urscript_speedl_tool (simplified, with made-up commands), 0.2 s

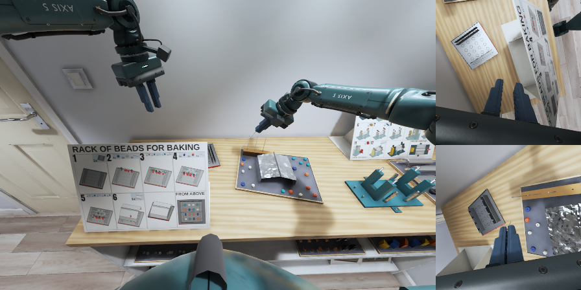R 166 364 519, -46 85 26, 87 49 -7, 1. L -189 212 422, 8 100 -2, -51 2 -86, 19. Base. Camera 572, 0 65 76, 100 0 0

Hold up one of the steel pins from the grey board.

right: speedl(in_tool([-0.058, -0.087, 0.056, 0.66, -0.13, 0.19]), a=5)
right: rq_move(254)
left: speedl(in_tool([0.023, -0.107, 0.144, 0.08, 0.12, -0.68]), a=5)
left: rq_move(212)
set_base([0.000, 0.000, 0.00])
